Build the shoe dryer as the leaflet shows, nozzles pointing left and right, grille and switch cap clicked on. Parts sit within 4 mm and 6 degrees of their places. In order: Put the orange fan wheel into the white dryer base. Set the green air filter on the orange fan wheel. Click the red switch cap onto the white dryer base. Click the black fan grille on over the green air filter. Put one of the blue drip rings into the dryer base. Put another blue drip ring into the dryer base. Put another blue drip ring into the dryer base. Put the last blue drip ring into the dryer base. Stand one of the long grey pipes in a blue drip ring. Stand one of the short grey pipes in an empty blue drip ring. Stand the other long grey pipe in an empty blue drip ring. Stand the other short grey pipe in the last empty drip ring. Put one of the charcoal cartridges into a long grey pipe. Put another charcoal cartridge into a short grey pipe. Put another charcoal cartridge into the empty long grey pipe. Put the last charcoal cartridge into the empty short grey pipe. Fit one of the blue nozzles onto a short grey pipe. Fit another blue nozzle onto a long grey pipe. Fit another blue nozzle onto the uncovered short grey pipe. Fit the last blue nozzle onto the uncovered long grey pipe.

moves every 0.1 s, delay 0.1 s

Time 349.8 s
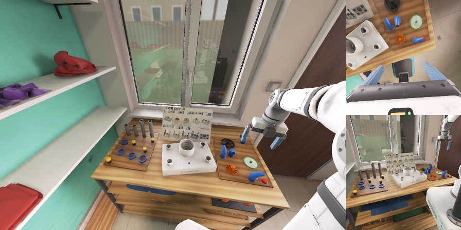C534 R599603347500600499594500465110e559518268 E522535

hold
R500497500
R500490500e500491500
R500482500e500482500
R500479500e500478501
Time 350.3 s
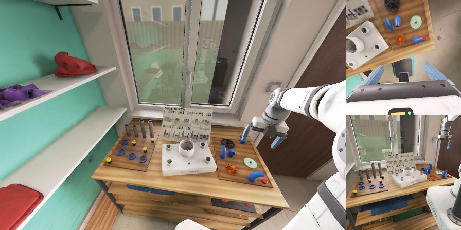C534 R599603347500600499594500465110e559519267 E522535

R500483500e500481501
R500490500e500488501
hold
hold
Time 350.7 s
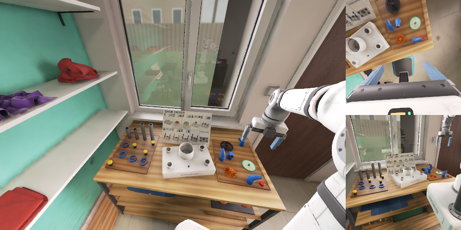C534 R599604348500600499594500465110e559518268 E522535

hold
hold
B499500500
B493500503
B482500508
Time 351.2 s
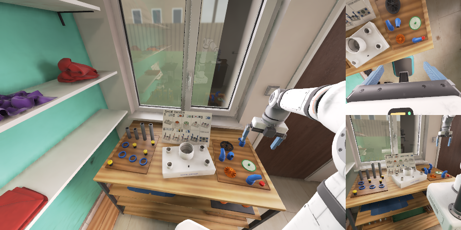C534 R599603347500600499594500465110e559518267 E522535

B471500515
B461499521
B455499527
R499500500 B451499529
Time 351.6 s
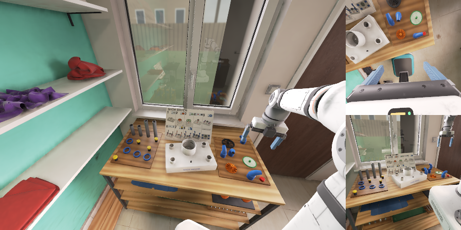C534 R599603347500600499594500465110e559518267 E522535

R499500500 B452499530
B455499530
B463499528
B473499524
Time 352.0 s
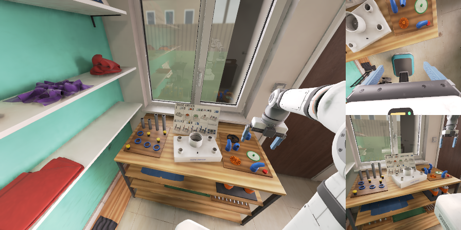C534 R599603348500600500594500465110e559518268 E522535

B484499517
B494499514
B499498517
B500498525
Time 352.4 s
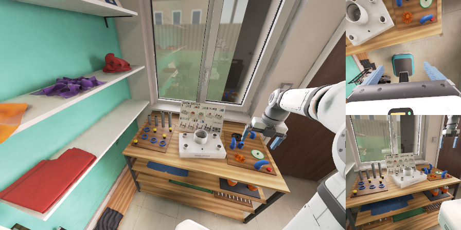C534 R599603348500600500594500465110e559518268 E522535

B500498537
B501499549
B501499563
R499500502 B501499575
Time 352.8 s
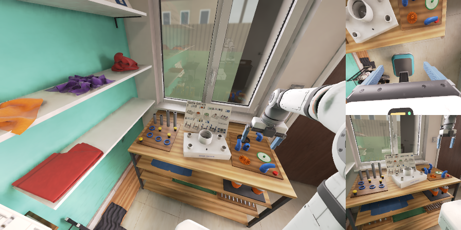C534 R599603348500600500594500465110e559518268 E522535

B500500586
B501501595
R499501501 B501502604
R499500500500499500500 B501502613
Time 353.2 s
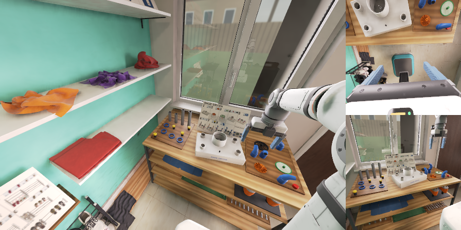C534 R599603348500600499594500465110e559518268 E522535

B501504617
B502505619
B502506618
B501506614
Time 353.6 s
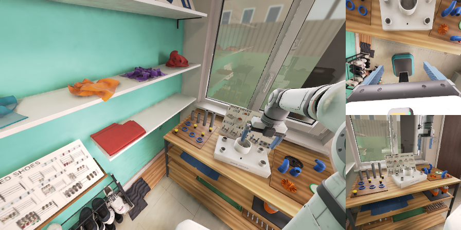C534 R599603348500600499594500466110e559518268 E522535

B501509606
B501511597
B500510590
B501513581
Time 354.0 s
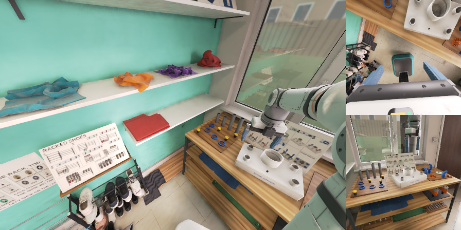C534 R599604347500600499594500466110e559518266 E522535

B504517564
B503515552
R503500497 B503514542
B503516526
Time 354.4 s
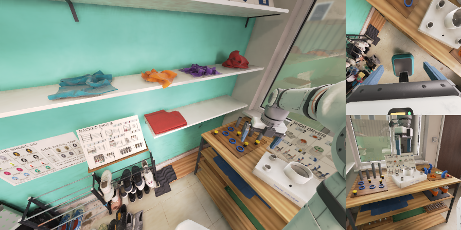C534 R599604348500600499594500466110e559518267 E522535

R499501503500501500500 B503517513
R502500500 B508516508
B518517506
R500501502 B529516499
